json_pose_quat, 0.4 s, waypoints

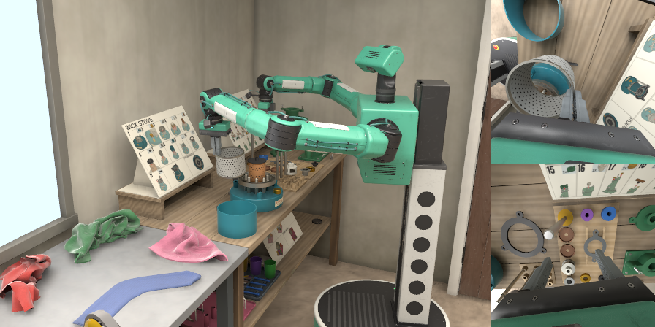R 566 -372 998, 0 0 -100, -14 -99 0, 79. L 674 204 1028, -4 -12 -99, 98 -21 -2, 3. Base. Camera 255 2037 1570, 16 -94 -30, -99 -17 0
{"right": {"position": [0.566, -0.372, 0.998], "rotation": [0.000, -0.998, 0.069, 0.001], "gripper": 0.079}, "left": {"position": [0.674, 0.204, 1.028], "rotation": [0.034, 0.776, 0.627, -0.055], "gripper": 0.003}, "base": [0.000, 0.000, 0.000]}

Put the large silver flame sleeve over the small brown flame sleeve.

{"right": {"position": [0.566, -0.373, 0.998]}, "left": {"position": [0.629, 0.135, 1.077], "rotation": [0.016, 0.777, 0.629, -0.024], "gripper": 0.000}}
